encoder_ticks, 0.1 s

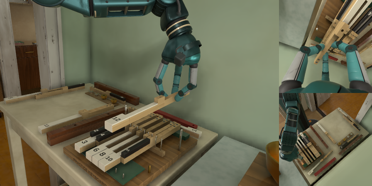R joints 73 56 39 -29 -73 -121, 222 -592 170, 8 2 -100, 61 79 7, 24, tips 0 -11 152, 21 12 153, -21 12 153. Torso joints 788. Base. Camera -321 -524 358, 94 5 -33, 7 -100 6
2876,2686,2497,1717,1214,673,24,0,-11,152,21,12,153,-21,12,153,788,0,0,2048

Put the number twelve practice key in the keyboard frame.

2876,2684,2504,1718,1208,670,9,0,4,144,19,11,152,-19,11,152,760,0,0,2048
